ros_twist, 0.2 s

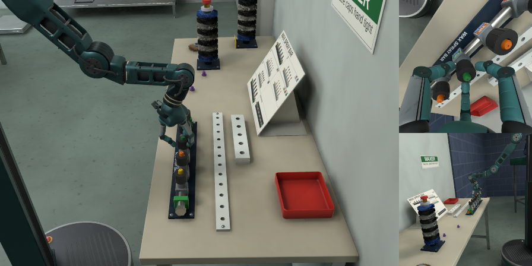R 492 -195 108, 22 -2 -98, 96 -15 22, 45, tips 0 -31 152, 26 15 152, -27 16 152. Base. Camera 143 -1209 895, 31 75 -58, 92 -40 -3

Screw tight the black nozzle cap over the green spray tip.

twist: {linear: {x: 0.001, y: -0.003, z: 0.008}, angular: {x: -0.03, y: 0.01, z: 2.08}}
gripper: {position: 0.046}
thumb: {thumb_x: 0.000, thumb_y: 0.000, thumb_z: 0.000}
index: {index_x: 0.000, index_y: 0.000, index_z: 0.000}
middle: {middle_x: 0.000, middle_y: 0.000, middle_z: 0.000}
cmd_vel: {linear: {x: 0.000, y: 0.000}, angular: {z: 0.00}}
